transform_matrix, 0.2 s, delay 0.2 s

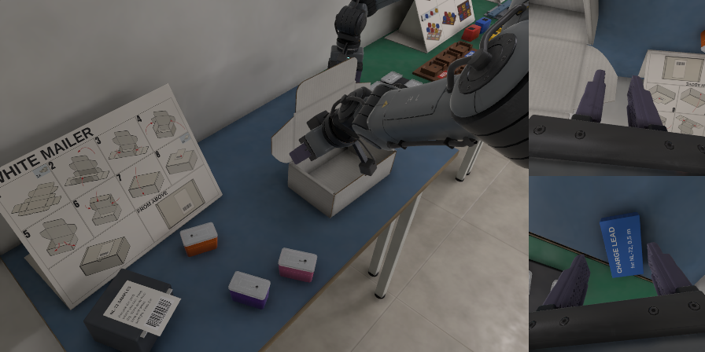R 196 -340 864, 0 1 -100, 100 -9 0, 72. L 331 159 997, 44 -43 -79, 72 70 2, 30. Base. Camera 372 843 1563, 4 -73 -68, -100 -6 0
right matrix: 0.088 0.996 -0.001 0.196 0.996 -0.088 0.005 -0.340 0.005 -0.001 -1.000 0.864; gripper: 0.072
left matrix: -0.540 0.718 0.439 0.331 0.573 0.696 -0.432 0.159 -0.616 0.018 -0.787 0.997; gripper: 0.030
base: 0.000 0.000 0.000

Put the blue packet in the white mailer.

right matrix: 0.113 0.994 0.001 0.202 0.994 -0.113 0.003 -0.347 0.003 0.001 -1.000 0.863
left matrix: -0.540 0.718 0.439 0.331 0.573 0.696 -0.433 0.159 -0.616 0.018 -0.787 0.996
